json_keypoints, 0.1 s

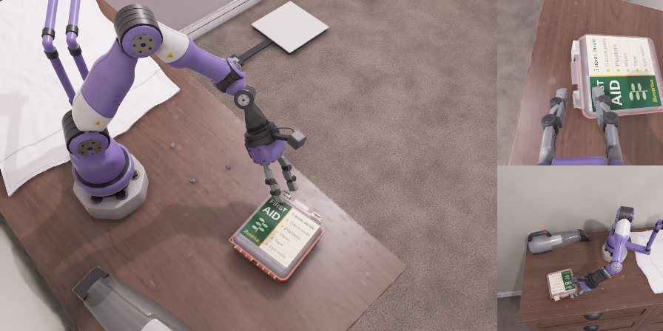R 355 -111 66, 28 -61 -74, -77 -60 21, 32. Camera 192 -551 861, 11 54 -84, 98 -20 0
{"arm": {"points": [321.6, -38.1, 155.0, 374.7, -95.5, 60.4, 334.6, -126.7, 71.1]}}

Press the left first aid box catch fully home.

{"arm": {"points": [320.9, -39.5, 143.5, 366.2, -101.4, 49.6, 339.5, -122.3, 56.9]}}
